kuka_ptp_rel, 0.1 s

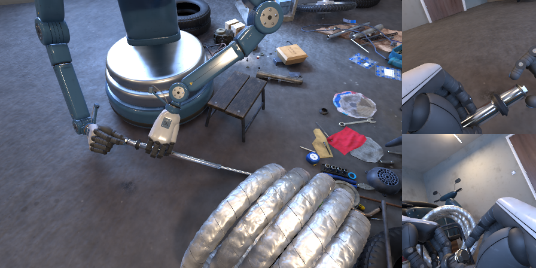R joints -6 23 -30 52 -3 69 67, 469 -178 161, 37 90 -23, 75 -14 65, 19, tips 21 38 176, 21 95 178, 9 62 105, -14 57 94, -31 56 84. L joints 31 29 -91 90 -11 -32 95, 505 -57 134, -6 -37 -93, -94 32 -7, 23, tips 21 -44 177, 29 -89 178, 5 -88 178, -18 -88 173, -40 -87 155. Torso joints 22. Camera 1190 78 1002, -64 8 -77, 15 99 -3

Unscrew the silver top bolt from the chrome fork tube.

R: PTP_REL {A1 -2.88, A2 1.34, A3 0.27, A4 6.06, A5 2.96, A6 -8.81, A7 4.81}
R: GRIP(19.3)
L: GRIP(8.0)
